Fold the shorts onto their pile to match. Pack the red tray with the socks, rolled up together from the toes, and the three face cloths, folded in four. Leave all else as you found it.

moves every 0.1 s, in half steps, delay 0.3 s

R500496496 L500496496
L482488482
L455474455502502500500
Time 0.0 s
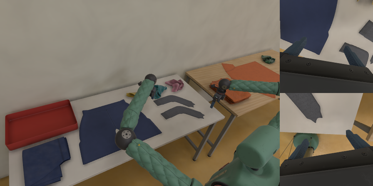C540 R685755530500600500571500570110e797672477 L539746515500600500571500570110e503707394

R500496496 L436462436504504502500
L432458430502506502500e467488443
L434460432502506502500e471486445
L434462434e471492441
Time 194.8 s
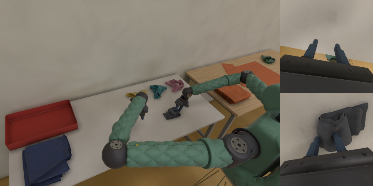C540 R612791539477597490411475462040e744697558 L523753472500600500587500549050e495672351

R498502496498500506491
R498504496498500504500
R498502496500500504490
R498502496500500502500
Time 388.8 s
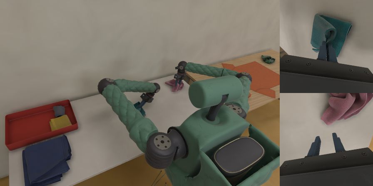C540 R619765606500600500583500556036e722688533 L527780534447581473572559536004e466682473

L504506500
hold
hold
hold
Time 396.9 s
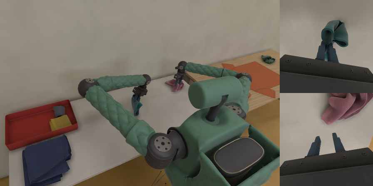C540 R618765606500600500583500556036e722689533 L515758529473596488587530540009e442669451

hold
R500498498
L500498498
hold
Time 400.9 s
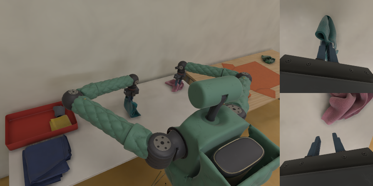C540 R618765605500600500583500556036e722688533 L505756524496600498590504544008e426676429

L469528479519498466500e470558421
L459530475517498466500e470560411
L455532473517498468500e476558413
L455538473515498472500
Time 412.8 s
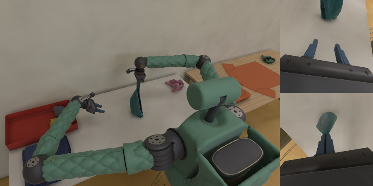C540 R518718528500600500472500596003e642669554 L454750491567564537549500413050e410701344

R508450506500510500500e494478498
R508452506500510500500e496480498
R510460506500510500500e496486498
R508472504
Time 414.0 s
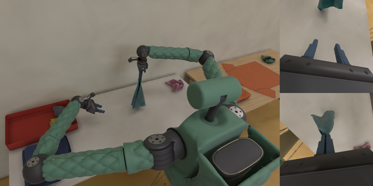C540 R521699531500600500484500599003e645659553 L454750491567564537549500413050e410701344

hold
hold
hold
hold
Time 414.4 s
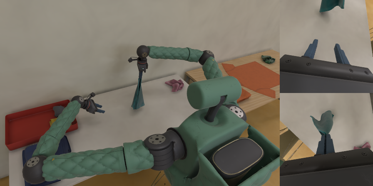C540 R521699531500600500484500599003e645659553 L454750491567564537549500413050e410701344

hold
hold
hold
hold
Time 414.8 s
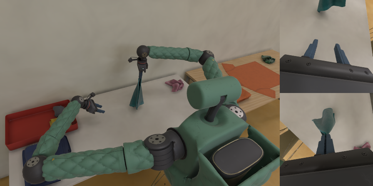C540 R521699531500600500484500599003e645659553 L454750491567564537549500413050e410701344

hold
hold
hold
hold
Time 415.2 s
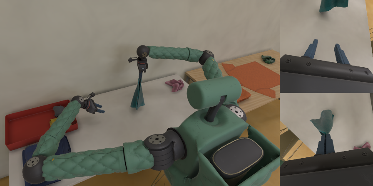C540 R521699531500600500484500599003e645659553 L454750491567564537549500413050e410701344

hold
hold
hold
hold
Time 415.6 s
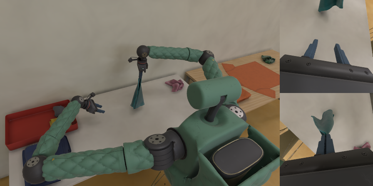C540 R521699531500600500484500599003e645659553 L454750491567564537549500413050e410701344

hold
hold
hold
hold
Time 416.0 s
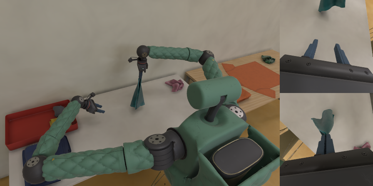C540 R521699531500600500484500599003e645659553 L454750491567564537549500413050e410701344

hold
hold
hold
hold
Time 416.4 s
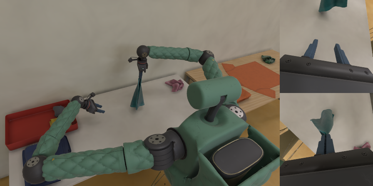C540 R521699531500600500484500599003e645659553 L454750491567564537549500413050e410701344

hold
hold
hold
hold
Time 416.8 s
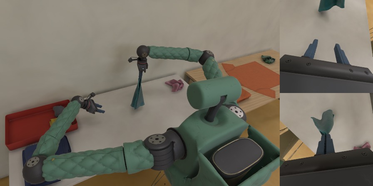C540 R521699531500600500484500599003e645659553 L454750491567564537549500413050e410701344

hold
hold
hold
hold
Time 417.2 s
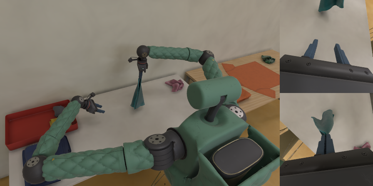C540 R521699531500600500484500599003e645659553 L454750491567564537549500413050e410701344

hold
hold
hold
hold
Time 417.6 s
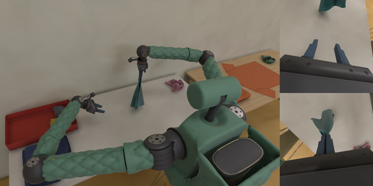C540 R521699531500600500484500599003e645659553 L454750491567564537549500413050e410701344

R504492498500512500500 L516498508502500498500
R504488498500524500500 L530500517502500496497
R504488500500530500500 L537502521504500494500
R504490500500530500500 L535502521504500494500
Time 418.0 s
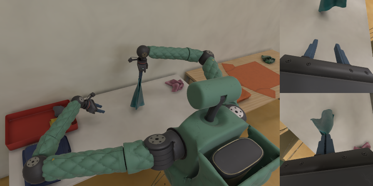C540 R521699531500600500485500599003e645659553 L455750491567564538549500413050e410701344

R502490498500530500500 L536502519504500494500
R502490498500530500500e488492498 L535502521504500494500
R504492498500530500500 L535502521504500494500
R504494500500530502500 L535502521504500494497
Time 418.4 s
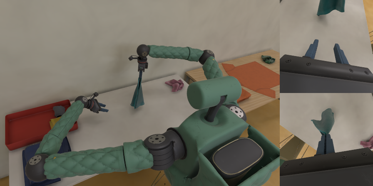C540 R521698531501600500506500600003e645658553 L462751495570560539549500413047e410703348

R504498500500530502500 L537502521502500494500e501518534
R504498500500530500500 L537502521502500494500e501516534
R502500498500528500500 L535500521504500494500
R502500498500528500500 L536502519504500494500
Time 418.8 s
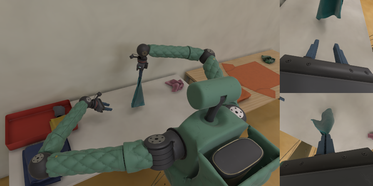C540 R521697531500600500525500597003e645655552 L468752499572556540549500413044e410707352

R502500498500528500500 L538504519504500494500
R504500498500528500500 L536502519504498494497
R504504498500528500500 L535502521504500494500
R504504498500530500500 L537502521504500494500
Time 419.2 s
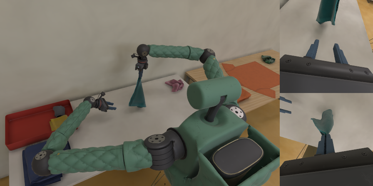C540 R521698531500600500547500588003e645655552 L476753504575552541549500413044e411710357

R502506500500530502500e492500500 L535502521502500496500
R502506498500528502500 L534502519502500496500
R504504498500516500500 L524498513502500496500
R504500498500506500500
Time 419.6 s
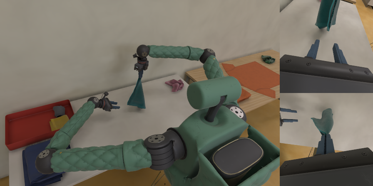C540 R521699531501600500564500577003e645655552 L483755509577547543549500413041e412714362

hold
hold
hold
hold
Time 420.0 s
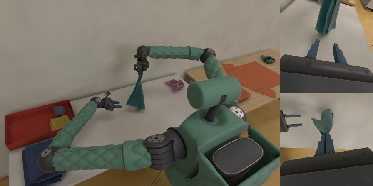C540 R521700531500600500572500570003e645654552 L486755511578545543549500413041e412717365

hold
L518502514500500500494e503508530
L533506529500500500491e505510548
L539506535
L535506531
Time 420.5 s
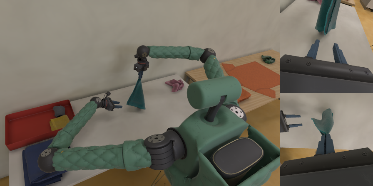C540 R521700531500600500572500570003e646654552 L486755511578545543549500413041e412717365

L533506525
L529506521
L526506517
L524508513
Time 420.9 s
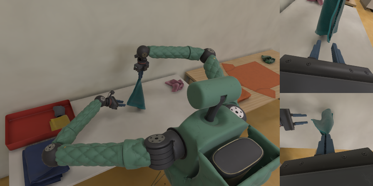C540 R521700531500600500572500570003e645654552 L494757518578545543548499413032e413719373

L522508511
L520508509
L514504508
L506500510
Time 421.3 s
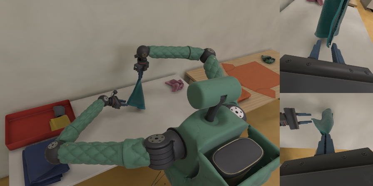C540 R521700531500600500572500570003e645654552 L499759521578545543549500413032e415721378

L500498514
L496498518e505504526
L491498522
L487496522
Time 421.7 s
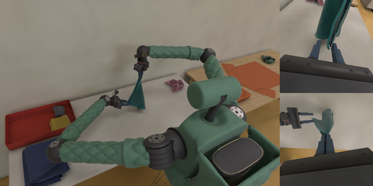C540 R521700531500600500572500570003e645654552 L500761524578545543549500413032e416722381

L492498514
L498496504
hold
hold
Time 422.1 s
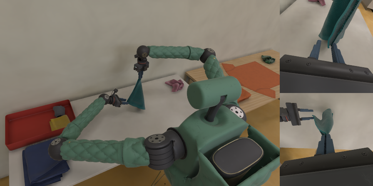C540 R521700531500600500572500570003e645654552 L498761528578545543549499413032e416722384

hold
hold
hold
hold
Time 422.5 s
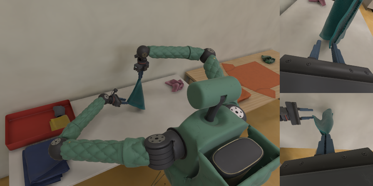C540 R521700531500600500572500570003e645654552 L498761528578545543549500413032e416722384

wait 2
L506498496500500502488
L510500492500500502479
L512500490
L512500490500500500489
L510498492
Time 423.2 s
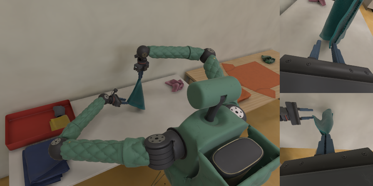C540 R521700531500600500572500570003e645654552 L498761528578545543549500413028e416722384

L508498492
hold
hold
hold
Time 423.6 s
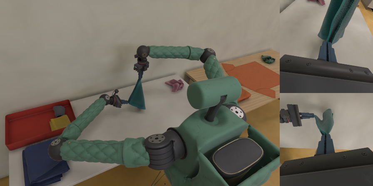C540 R521700531500600500572500570003e645654552 L500761527578545543549500413002e416723383

hold
hold
hold
R510500498500492500500 L498488490498500506500
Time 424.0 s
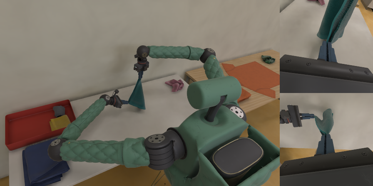C540 R521700531500600500572500570003e645654552 L500761526578545543549500413002e416723383

R516502496500484500500 L492480482494500512500
R522502495500480500500 L489476476492500516500
R524502495500478500500 L491476474490500516500e488456504
R526504497500476500500 L489476470490500518500
R524506497500474500500 L487474470489500520500
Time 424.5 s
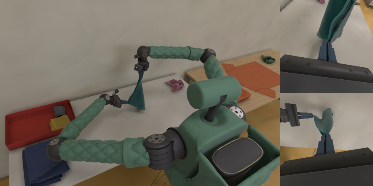C540 R522701531500600500568500574003e647655552 L499760524576549543549500413002e415719382

R526506495500472500500 L487472470487502522500
R526506493500472500500 L487470470487502522500
R526508493500470500500 L489466468487500524500
R526510493500468500500e512514502 L489464466485500524500
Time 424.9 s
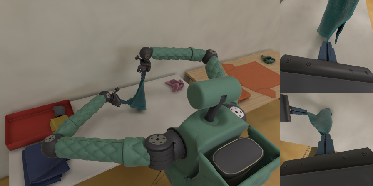C540 R527702530500600500554500584003e651657553 L496755518569561539549500413002e412709380

R526510493500468500500e516514502 L489462466485500524500
R526510491500468500500e512518502 L489462466485500524500
R524514491500468500500e510520502 L491460466485500524500
R522514491500466500500 L491458468485502526500
